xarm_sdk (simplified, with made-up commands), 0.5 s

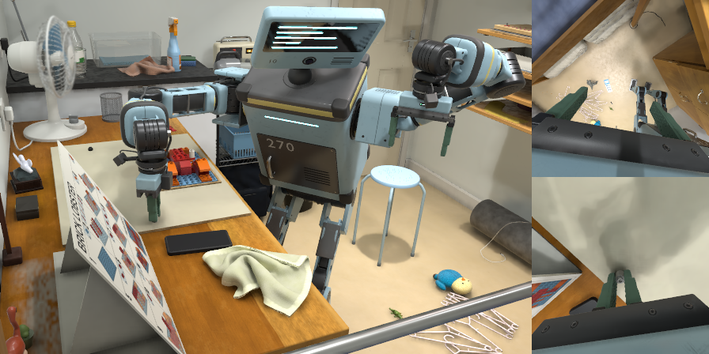R 621 -171 30, 0 -1 -100, -94 -35 0, 14. L 333 384 227, 0 0 -100, 0 -100 0, 110. Base. Camera 1498 499 645, -83 -36 -42, -41 91 5
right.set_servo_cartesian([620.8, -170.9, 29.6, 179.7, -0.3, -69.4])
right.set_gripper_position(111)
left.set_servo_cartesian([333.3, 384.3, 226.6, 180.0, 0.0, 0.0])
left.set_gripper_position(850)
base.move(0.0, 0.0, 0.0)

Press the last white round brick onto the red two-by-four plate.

right.set_servo_cartesian([593.8, -181.7, 70.1, 179.8, -0.3, -69.7])
right.set_gripper_position(3)
left.set_servo_cartesian([333.1, 384.3, 226.7, 180.0, 0.0, 0.0])
